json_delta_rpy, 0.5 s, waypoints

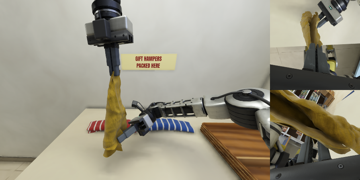R 378 53 172, -64 76 -14, 64 43 -64, 12. L 397 59 407, -5 -5 -100, -27 -96 6, 2. Base. Head 0 20. Camera 133 0 447, 94 0 -34, 0 -100 0

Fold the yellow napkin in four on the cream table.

{"right": {"position": {"x": 2.3, "y": 1.6, "z": -1.9}, "rotation": {"roll": 0.0, "pitch": -0.1, "yaw": 0.0}, "grip": 0.00}, "left": {"position": {"x": 0.0, "y": 0.1, "z": 0.0}, "grip": 0.00}}
